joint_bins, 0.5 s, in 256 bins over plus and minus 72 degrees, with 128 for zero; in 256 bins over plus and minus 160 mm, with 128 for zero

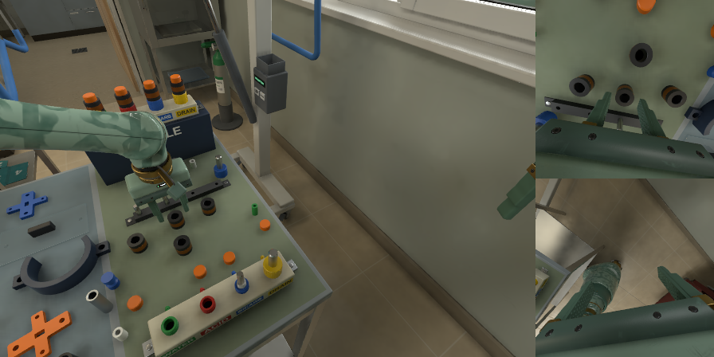R joints 98 74 -75 115 145 -131 90, 405 -369 1079, 0 0 -100, -1 -100 0, 110. L joints 108 43 -123 98 115 -75 108, 494 253 899, 0 0 -100, -58 81 0, 47. Torso joints 326. Base. Head 5 45. Camera 152 7 1364, 70 6 -71, 9 -100 0

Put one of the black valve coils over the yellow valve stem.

128 128 128 128 128 128 128 255 124 127 128 126 124 132 127 108 128 128 128 128 128 128
